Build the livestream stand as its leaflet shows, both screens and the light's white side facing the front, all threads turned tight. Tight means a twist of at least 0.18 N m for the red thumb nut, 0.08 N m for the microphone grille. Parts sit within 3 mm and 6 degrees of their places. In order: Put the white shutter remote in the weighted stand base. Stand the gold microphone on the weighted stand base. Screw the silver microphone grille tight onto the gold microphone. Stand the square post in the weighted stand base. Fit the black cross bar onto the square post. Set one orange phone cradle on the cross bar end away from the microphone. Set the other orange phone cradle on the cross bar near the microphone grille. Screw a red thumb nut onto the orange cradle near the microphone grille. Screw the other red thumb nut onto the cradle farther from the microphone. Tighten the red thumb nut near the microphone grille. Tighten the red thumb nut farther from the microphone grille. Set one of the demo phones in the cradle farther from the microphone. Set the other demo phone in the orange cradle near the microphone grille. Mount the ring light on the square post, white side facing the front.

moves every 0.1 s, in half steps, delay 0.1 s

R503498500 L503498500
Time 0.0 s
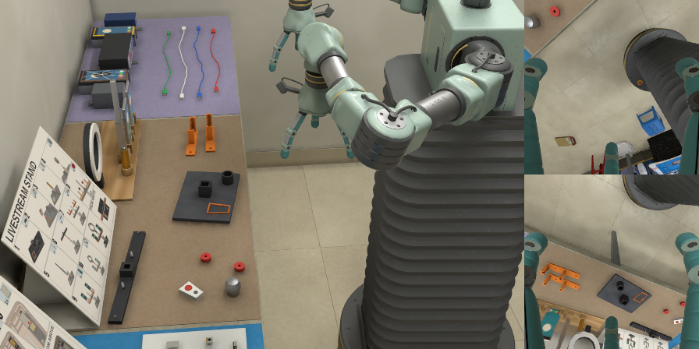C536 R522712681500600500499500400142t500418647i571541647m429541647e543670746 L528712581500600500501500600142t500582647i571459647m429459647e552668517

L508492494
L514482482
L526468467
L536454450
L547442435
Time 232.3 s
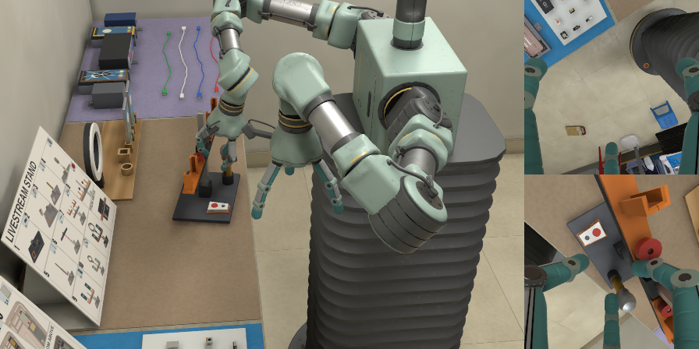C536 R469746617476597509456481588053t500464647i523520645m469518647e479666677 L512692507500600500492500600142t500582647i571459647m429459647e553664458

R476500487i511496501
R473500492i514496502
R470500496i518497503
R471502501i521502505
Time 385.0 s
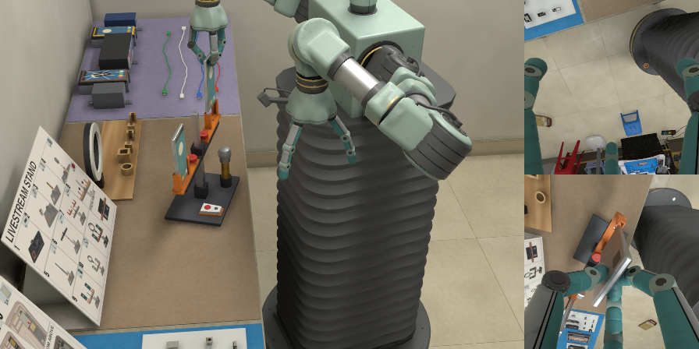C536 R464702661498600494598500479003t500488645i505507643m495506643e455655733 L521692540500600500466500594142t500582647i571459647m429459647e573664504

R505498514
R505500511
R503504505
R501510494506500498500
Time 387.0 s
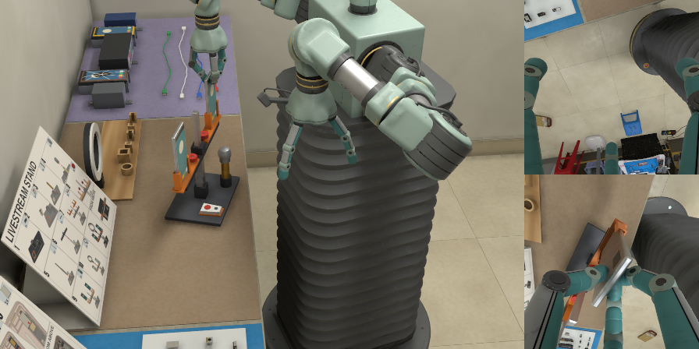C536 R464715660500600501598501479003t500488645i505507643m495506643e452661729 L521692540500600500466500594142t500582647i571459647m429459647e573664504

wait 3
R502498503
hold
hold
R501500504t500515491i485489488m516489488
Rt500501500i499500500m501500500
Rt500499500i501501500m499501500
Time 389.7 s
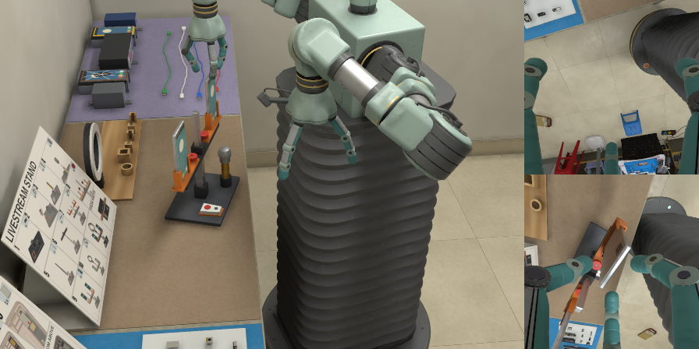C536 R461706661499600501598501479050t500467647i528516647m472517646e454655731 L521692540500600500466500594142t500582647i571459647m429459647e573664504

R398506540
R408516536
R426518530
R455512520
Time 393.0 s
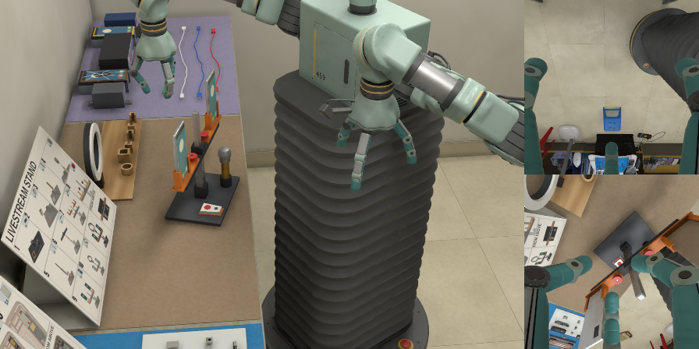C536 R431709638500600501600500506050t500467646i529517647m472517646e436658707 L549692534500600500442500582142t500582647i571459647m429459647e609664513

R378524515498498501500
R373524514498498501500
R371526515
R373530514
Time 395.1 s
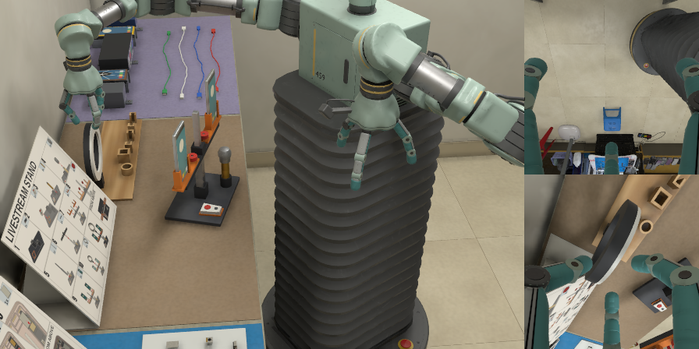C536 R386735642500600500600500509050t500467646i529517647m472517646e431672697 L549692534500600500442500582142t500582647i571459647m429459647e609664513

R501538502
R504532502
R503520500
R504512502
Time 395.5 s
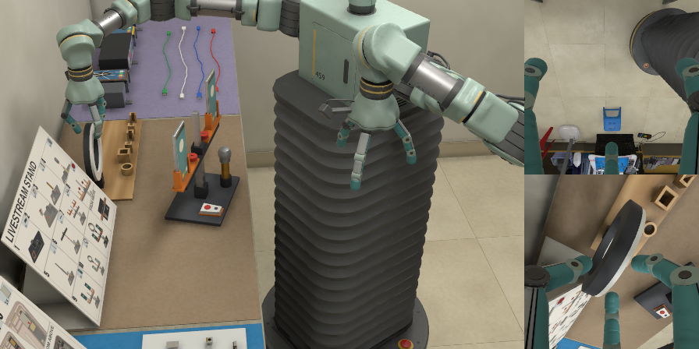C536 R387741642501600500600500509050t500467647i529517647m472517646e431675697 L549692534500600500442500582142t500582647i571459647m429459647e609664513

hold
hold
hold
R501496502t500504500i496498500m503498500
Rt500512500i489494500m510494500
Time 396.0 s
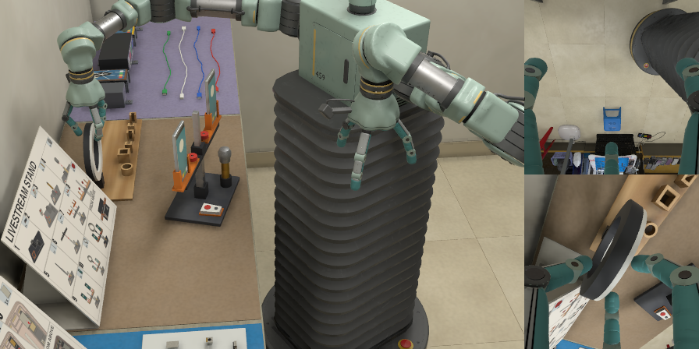C536 R387742642500600500600500509049t500468646i528516647m472516646e431676697 L549692534500600500442500582142t500582647i571459647m429459647e609664513

Rt500512500
Rt500510500i490494500m510494500
Rt500508496i489493494m510494495
Rt500519489i476485484m523486485
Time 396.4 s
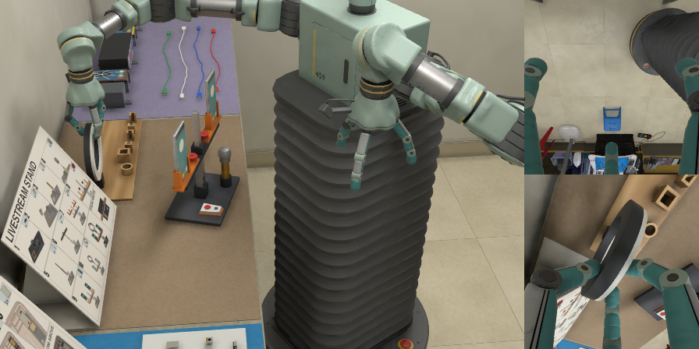C536 R386741642500600500600500509027t500478647i517512647m482512647e431676697 L549692534500600500442500582142t500582647i571459647m429459647e609664513

Rt500530480i468479472m532479473
Rt500531481i474480478m525480478
Rt500533479i483479484m517480484
Rt500532481i484478485m516479485
Rt500531481i485478484m516478484
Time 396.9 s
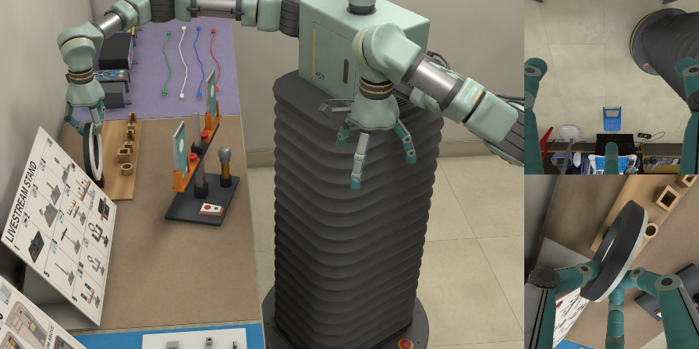C536 R386742642500600500600500509014t500478645i505510641m494510641e431676697 L549692534500600500442500582142t500582647i571459647m429459647e609664513

hold
Rt500532481i486477484m515477484
hold
Rt500532480i487476485m513477485
hold
R503494500t500533479i488476485m512477485
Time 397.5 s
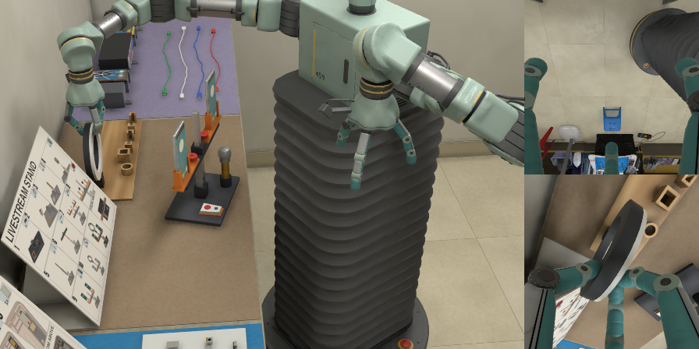C536 R386742642500600500600500509014t500478646i505509641m494509641e431676697 L549692534500600500442500582142t500582647i571459647m429459647e609664513

hold
Ri490475486m511476486
hold
Ri491475487m509476487
hold
R504494502t500534478i492475487m508475487
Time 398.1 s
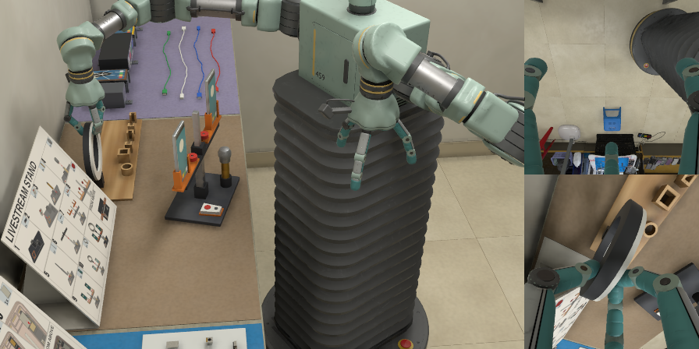C536 R386741642500600500600500509014t500477646i506509642m494509641e431676697 L549692534500600500442500582142t500582647i571459647m429459647e609664513

R504490502i493474488
R504486502t500535478i494474488m507475488
R501480502
R501476502
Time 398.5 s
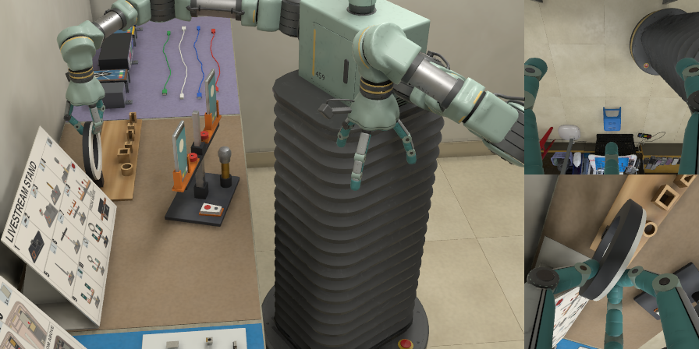C536 R387740642500600500600500509014t500477646i506508642m493508642e431675697 L549692534500600500442500582142t500582647i571459647m429459647e609664513

R501472502
R504470502t500536477i495475488m506475488
R504470502
R503470500
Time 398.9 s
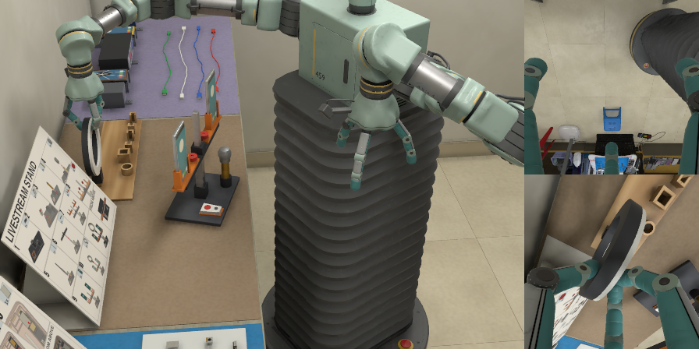C536 R387736642500600500600500509014t500477646i506508642m493508642e431673697 L549692534500600500442500582142t500582647i571459647m429459647e609664513

R502474503
R501480502
hold
hold
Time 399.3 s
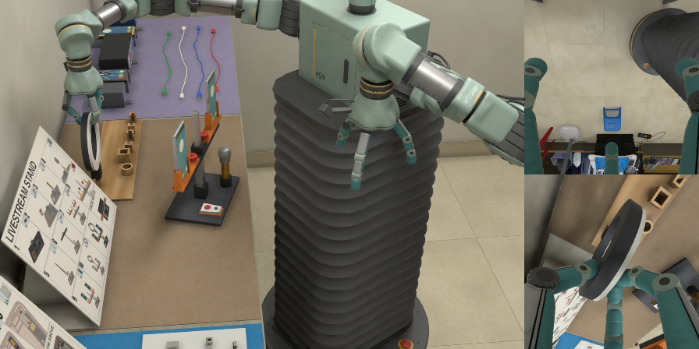C536 R387733642500600500600500509014t500477646i506508642m493508642e431671697 L549692534500600500442500582142t500582647i571459647m429459647e609664513

hold
hold
R504478502
R508460501t500536476i496475489m505475489
R520436498500504500500
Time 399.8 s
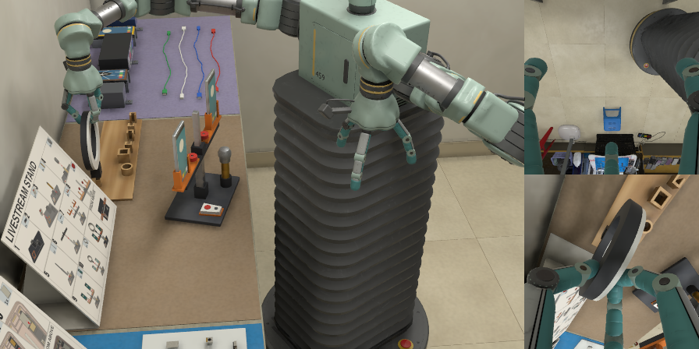C536 R387731642500600500600500509014t500477646i506508642m493508642e432670697 L549692534500600500442500582142t500582647i571459647m429459647e609664513

R535422495500506500500
R555412491500508500500
R570410487500508500500
R580412485500510500500
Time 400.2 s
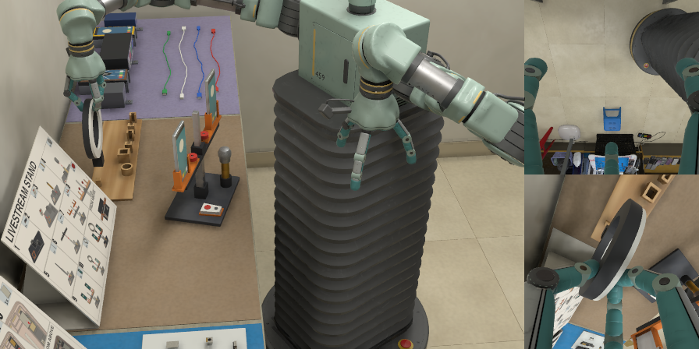C536 R392720641500600500600500505014t500477646i506508642m493508642e433662700 L549692534500600500442500582142t500582647i571459647m429459647e609664513

R587414485500510500500
R589416484500510500500
R592418484500510500500t500537475i496475490
R592420484502510499500
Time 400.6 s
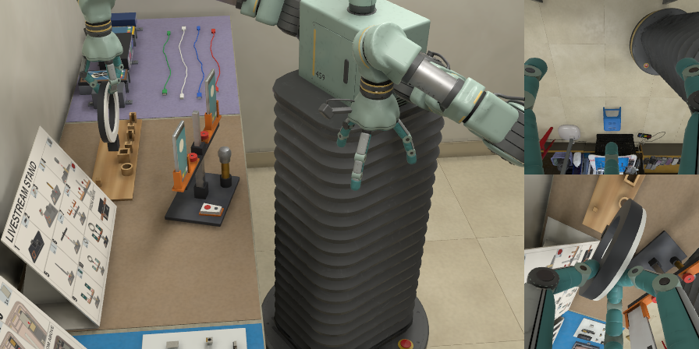C536 R406706638500600500600500500014t500477646i506508642m493508642e435655703 L549692534500600500442500582142t500582647i571459647m429459647e609664513

R592420484502510499500
R592420484500510497500
R592420484499508498500
R593420483499508498500
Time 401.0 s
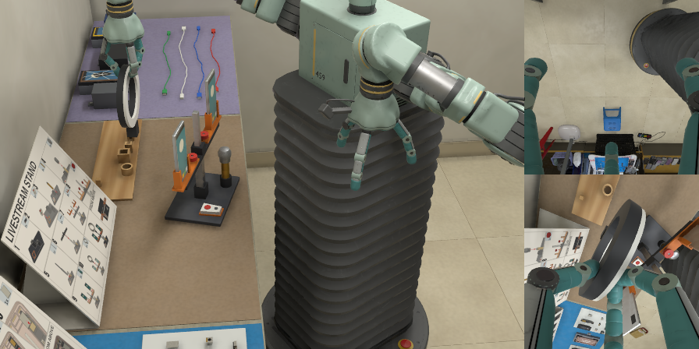C536 R421693635500600500600500494014t500477646i506508642m493508642e438648702 L549692534500600500442500582142t500582647i571459647m429459647e609664513

R592420484500510500500
R592420484500510500500
R592420484500510500500
R593422483500510500500
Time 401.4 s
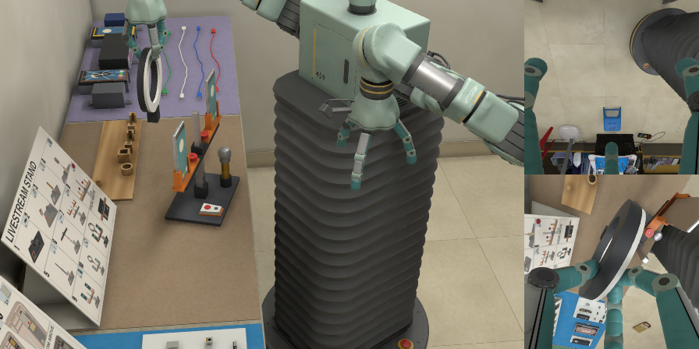C536 R435680632500600500599500489014t500477646i506508642m493508642e441640699 L549692534500600500442500582142t500582647i571459647m429459647e609664513

R596426483500510500500
R596442483500508500500
R592462484499508498500
R568496489500506497500
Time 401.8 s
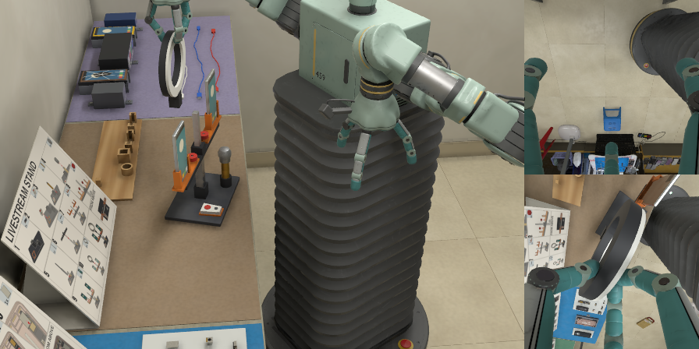C536 R451670629499600500599501484014t500477646i506508642m493508642e444634695 L549692534500600500442500582142t500582647i571459647m429459647e609664513

R539524497500506497500
R516530501
hold
hold
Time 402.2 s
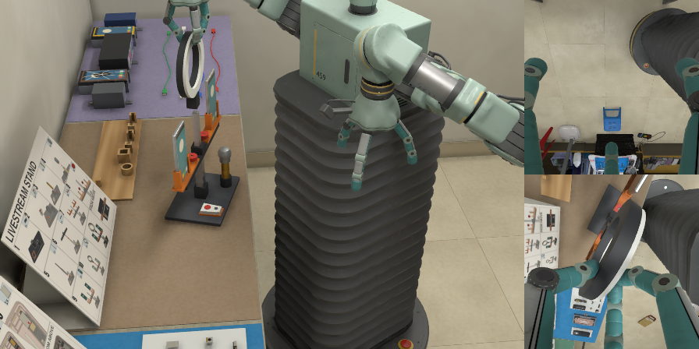C536 R458672628501600500598499480014t500477646i506508642m493508642e443636693 L549692534500600500442500582142t500582647i571459647m429459647e609664513

hold
hold
hold
hold
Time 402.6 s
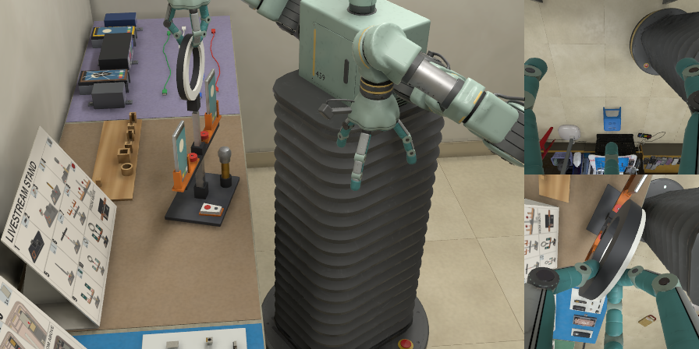C536 R458673628501600500598499480014t500477646i506508642m493508642e442636693 L549692534500600500442500582142t500582647i571459647m429459647e609664513

R500498503
hold
R500498503
hold
hold
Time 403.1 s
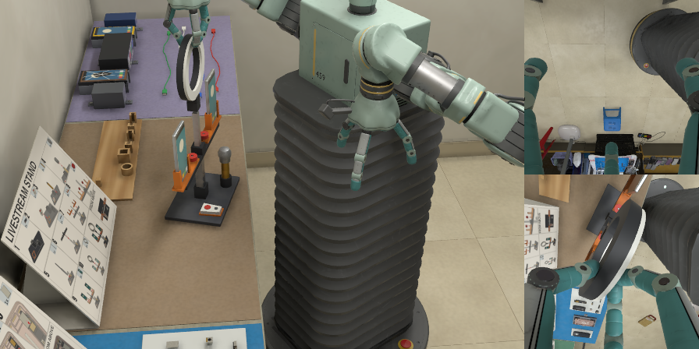C536 R458673628501600500598499480014t500477646i506508642m493508642e442637693 L549692534500600500442500582142t500582647i571459647m429459647e609664513

R502500503
R503502505
R503502505
R503502505
R503504505
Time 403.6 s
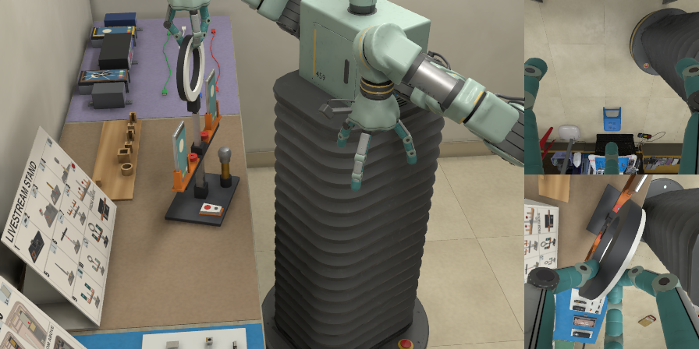C536 R458674628501600500598499480014t500477646i506508642m493508642e442637693 L549692534500600500442500582142t500582647i571459647m429459647e609664513

R503508505
R502512503
R502516503
R501520502
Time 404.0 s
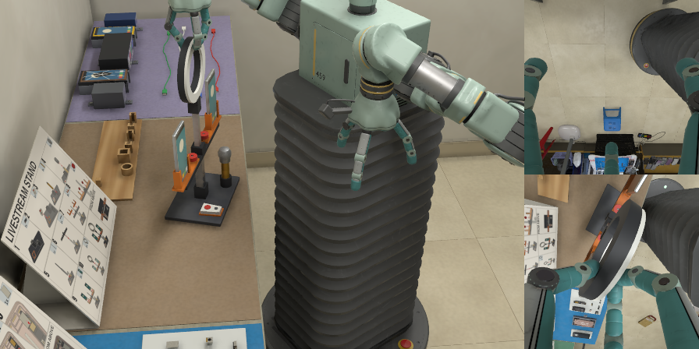C536 R458675628501600500598499481014t500477646i506508642m493508642e441638693 L549692534500600500442500582142t500582647i571459647m429459647e609664513

R500522503
R500522503501500502500
R501520504
R502514503
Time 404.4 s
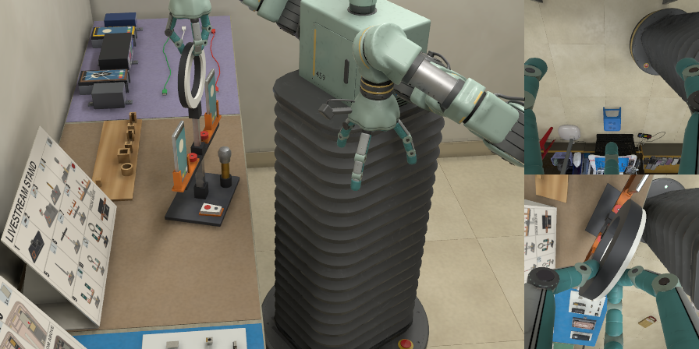C536 R458679628501600500598500481014t500477646i506508642m493508642e440641693 L549692534500600500442500582142t500582647i571459647m429459647e609664513

R502510503
hold
hold
hold
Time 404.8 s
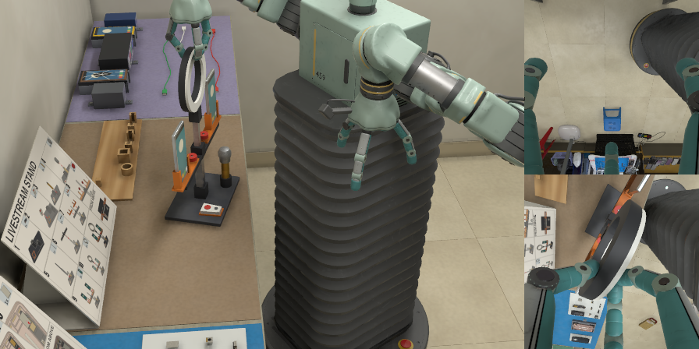C536 R458681628500600501598500480014t500477646i506508642m493508642e440642693 L549692534500600500442500582142t500582647i571459647m429459647e609664513

R500500503t500520490i495489495m506490495
Rt500499500i499500500m501500500
Rt500498500i501501500m499501500
Rt500498500i503501500m497501500
Rt500498500i504501500m496501500
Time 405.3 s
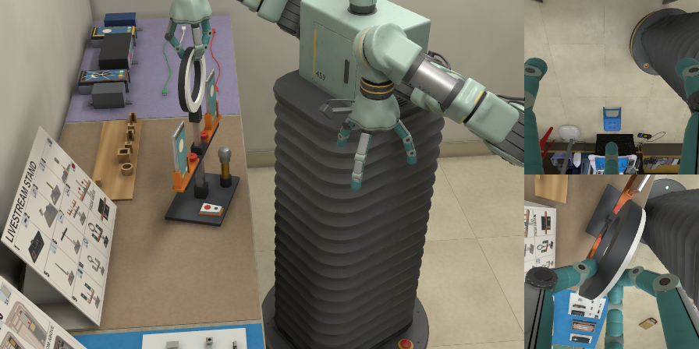C536 R458681628500600501598500480018t500474646i507510643m492510642e440642693 L549692534500600500442500582142t500582647i571459647m429459647e609664513

Rt500493500i514505502m488505502
Rt500489500i519507503m483506503
Rt500493500i516506503m485505503
Rt500499500m490503502
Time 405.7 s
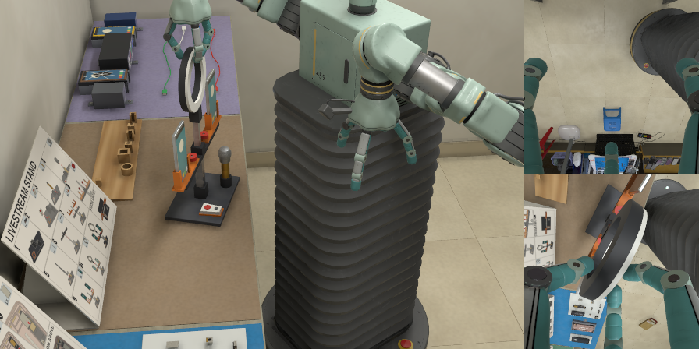C536 R458682628500600501598500480041t500465646i521515645m479514645e440642693 L549692534500600500442500582142t500582647i571459647m429459647e609664513

Rt500503500i504501501
Ri502500501m497501501
hold
hold
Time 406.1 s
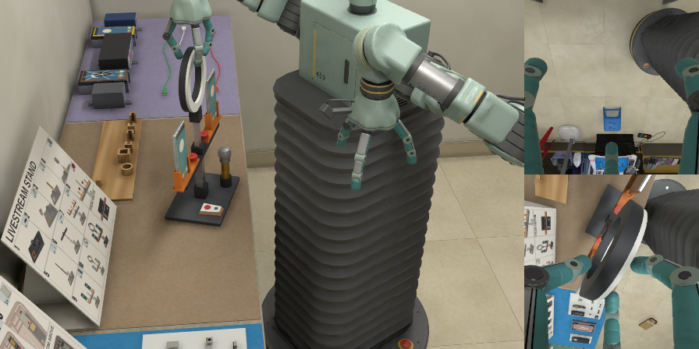C536 R458681628500600501598500481049t500467646i528517646m472516646e440642693 L549692534500600500442500582142t500582647i571459647m429459647e609664513

R502494503i501500500
R502482503
R502468503
R502454503
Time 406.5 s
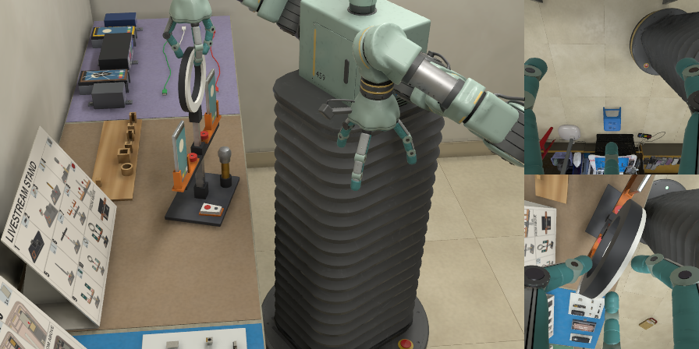C536 R458679628500600501598500481050t500467646i529517647m472517646e440641693 L549692534500600500442500582142t500582647i571459647m429459647e609664513

R506448508
R521446519
R540452535
R565466554
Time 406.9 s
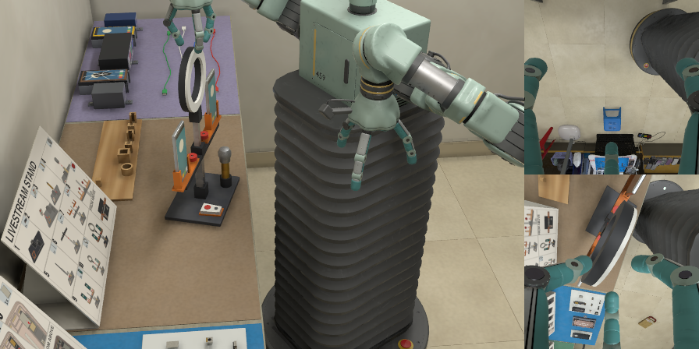C536 R460671630500600501598500481050t500467646i529517647m472516646e443635694 L549692534500600500442500582142t500582647i571459647m429459647e609664513

R583484571
R589498577
R585508575
R571510562
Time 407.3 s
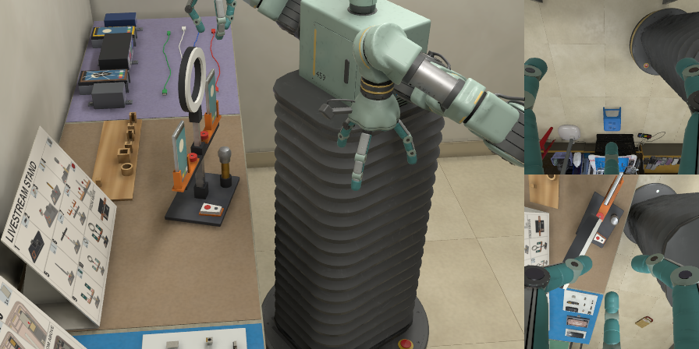C536 R474670641500600500598500481050t500467646i529517647m472516646e444635699 L549692534500600500442500582142t500582647i571459647m429459647e609664513

R555510547
R535506529
hold
hold
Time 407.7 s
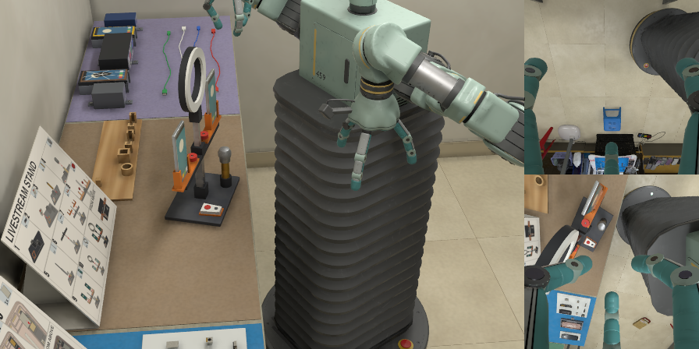C536 R481671647500600501598500480050t500467646i529517647m472516646e444636701 L549692534500600500442500582142t500582647i571459647m429459647e609664513

hold
hold
hold
hold
